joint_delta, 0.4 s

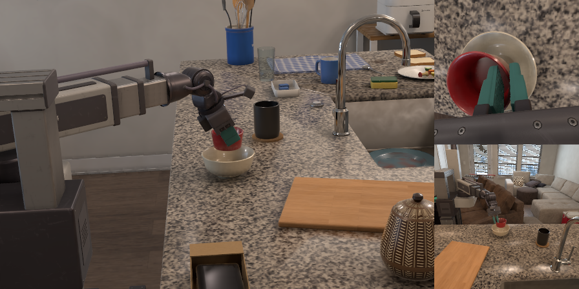R joints 56 51 49 -4 -61 -155, 370 -493 1031, 22 -43 -88, -97 -20 -15, 12. Torso joints 721. Base. Camera -1387 -424 1609, 95 -2 -32, -3 -100 -5

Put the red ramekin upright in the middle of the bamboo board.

R540507507500500499488 B500500500
